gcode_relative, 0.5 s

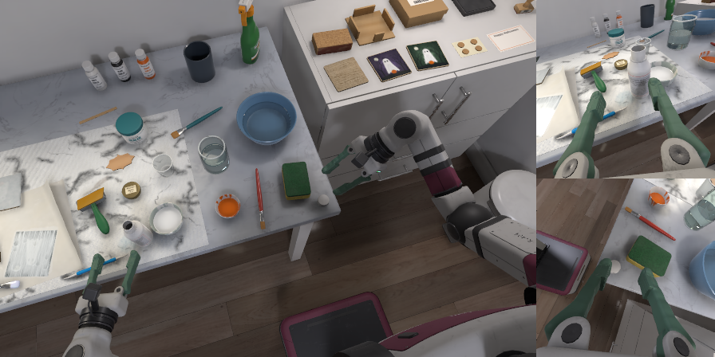R 458 -17 87, -5 67 -74, 99 12 4, 44. L 414 517 82, 91 -23 -33, -21 -97 10, 68. Camera 169 231 868, 39 -11 -91, -28 -96 -1

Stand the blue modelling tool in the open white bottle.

T1 G91 G1 X3.4 Y-3.2 Z6.2 A2.4 B0.3 C-0.8 S43.8
T2 G91 G1 X1.7 Y33.2 Z-2.6 A-6.2 B16.0 C9.2 S26.0
